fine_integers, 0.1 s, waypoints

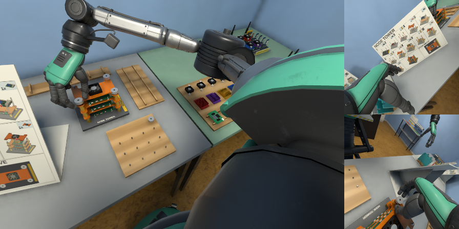R 508 -125 121, 0 2 -100, -23 97 2, 28, tips 15 25 125, 24 68 125, 6 68 125, -10 41 66, -22 40 59. L 383 372 213, 0 0 -100, -88 48 0, 96, tips 15 12 123, 21 -106 124, 4 -106 125, -13 -107 122, -28 -104 102. Base. Head -46 46. Camera 112 -57 483, 38 -50 -78, -71 -70 10
50753,-12460,12096,3645,-31193,-324,2777,1490,2519,12459,2381,6786,12542,601,6804,12494,-976,4056,6620,-2171,3955,5946,38335,37193,21300,16078,-26965,-40,9600,1513,1200,12309,2106,-10567,12423,400,-10621,12530,-1250,-10689,12154,-2811,-10440,10220,0,0,0,-7992,8039

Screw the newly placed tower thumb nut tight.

50757,-12597,12073,3645,-31191,-323,2602,1498,2769,12460,2381,6589,12541,600,6657,12493,-976,4061,6639,-2139,3949,5851,38373,37132,21357,16119,-27026,-18,9600,1513,1200,12309,2106,-10567,12423,401,-10621,12530,-1250,-10690,12154,-2811,-10440,10220,13,8,7,-7960,8031
